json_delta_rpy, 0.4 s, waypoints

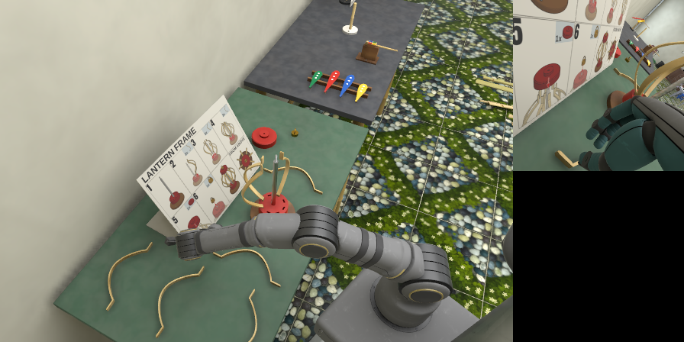R 529 215 79, 3 1 -100, 33 -94 0, 14, tips 13 26 104, 20 53 106, 5 53 105. Base. Camera 49 503 1066, 46 -44 -77, -69 -72 0

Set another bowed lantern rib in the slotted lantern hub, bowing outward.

{"arm": {"position": {"x": 3.0, "y": -2.7, "z": -66.8}, "rotation": {"roll": -2.2, "pitch": 6.1, "yaw": -0.6}, "thumb": {"thumb_x": -0.1, "thumb_y": 0.0, "thumb_z": 0.0}, "index": {"index_x": -0.7, "index_y": 0.0, "index_z": 0.0}, "middle": {"middle_x": 0.0, "middle_y": -0.4, "middle_z": 0.0}}, "base": {"forward": -0.1, "left": 0.1, "turn_left": 0.0}}
